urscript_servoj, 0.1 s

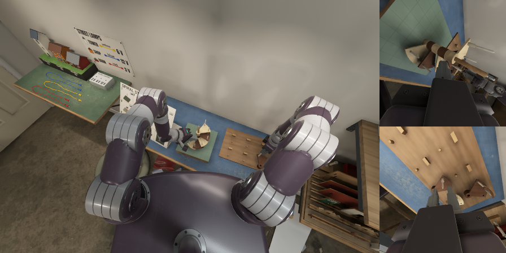R joints 39 59 36 73 1 14 -84, 360 -433 127, -1 1 -100, 70 -71 -1, 24. L joints -11 68 31 85 -57 -50 86, 428 -27 150, 25 -70 -67, 24 -63 74, 0. Torso joints 968. Base. Camera 11 -1 1007, 50 1 -87, 1 -100 0
servoj([0.6854, 1.0226, 0.6230, 1.2660, 0.0119, 0.2379, -1.4720]) # right
rq_move(190) # right
servoj([-0.1872, 1.1804, 0.5428, 1.4844, -0.9916, -0.8727, 1.5086]) # left
rq_move(255) # left
set_torso([0.968])
set_base([0.000, 0.000, 0.0000])

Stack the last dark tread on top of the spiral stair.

servoj([0.6884, 1.0279, 0.6270, 1.2631, 0.0162, 0.2231, -1.4798]) # right
servoj([-0.1888, 1.1799, 0.5432, 1.4849, -0.9901, -0.8727, 1.5083]) # left
